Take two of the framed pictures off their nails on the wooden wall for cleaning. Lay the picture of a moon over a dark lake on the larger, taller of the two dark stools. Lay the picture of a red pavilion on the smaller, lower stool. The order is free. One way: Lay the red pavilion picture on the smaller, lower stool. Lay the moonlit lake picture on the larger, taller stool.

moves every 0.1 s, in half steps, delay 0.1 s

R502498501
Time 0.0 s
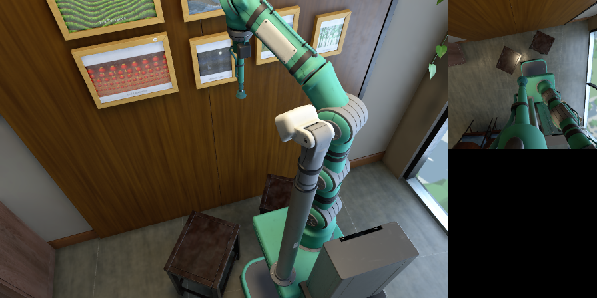C549 R508661443500600500596500527040e568638390

R507502511
R513506524502500501500
R525510542506502502500
R536514559512502502500
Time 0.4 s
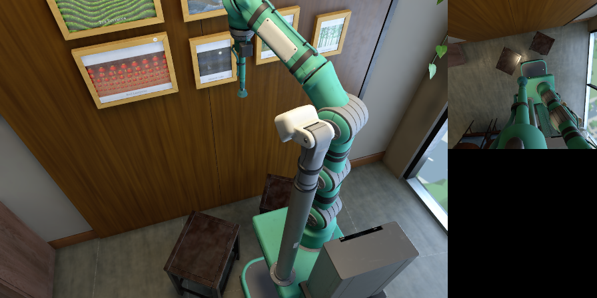C549 R510662447499600501596500527040e568638390

R539518572519504503500
R534518578526506506500
R528516581530506507500
R525514586533508507500
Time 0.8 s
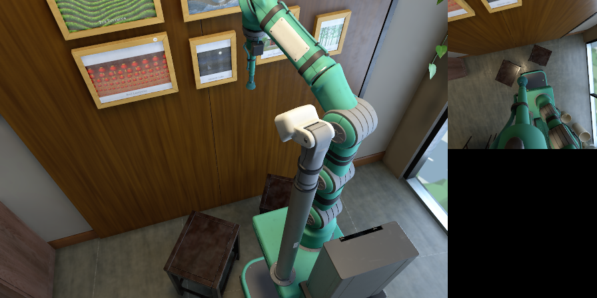C549 R517666463496599516597500524040e572638386

R521514590535508505500
R517512592536506504500
R515510594536506504500
R514510592536504504500
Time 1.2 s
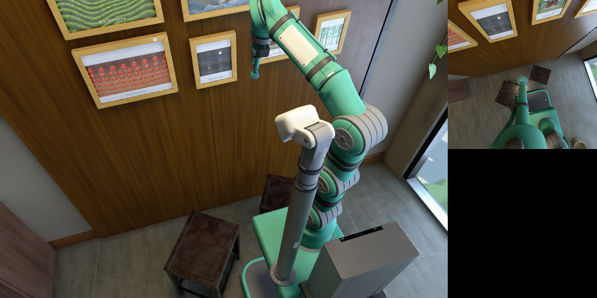C549 R522670485493590542598499518040e576638379

R512510594537504505500
R512510594537504505500
R514512592537502505500
R515512594537500505500
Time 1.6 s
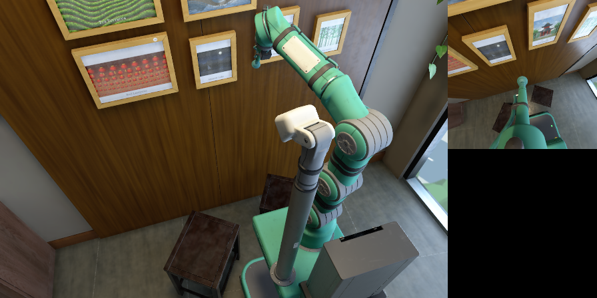C549 R524673503492578562599499515040e577638376

R518512591537498505500
R522512586536498504500
R525516579535498505500
R530516573533496504500
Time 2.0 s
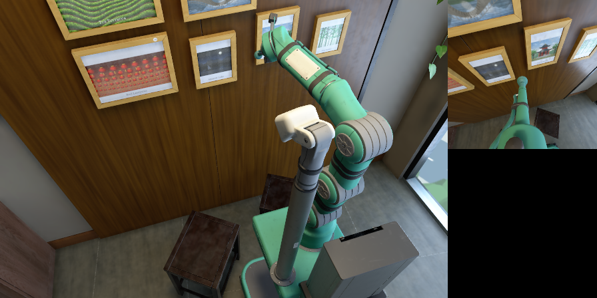C549 R528676523488559580599499515040e577639374

R537516565530496504500
R531512544523498504500
R520506520514498502500
R513500506510498501500
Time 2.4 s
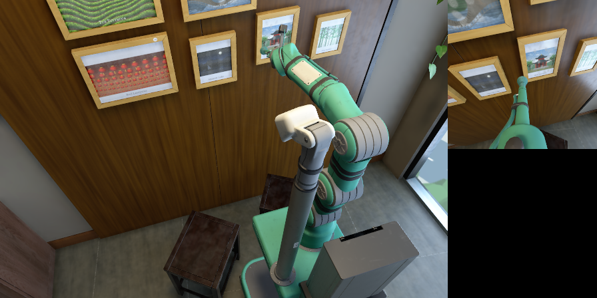C549 R534680534485543589598499518040e575639375

R512502505
R513504506504500501500
R513502506506500502500
R512502505504500501500
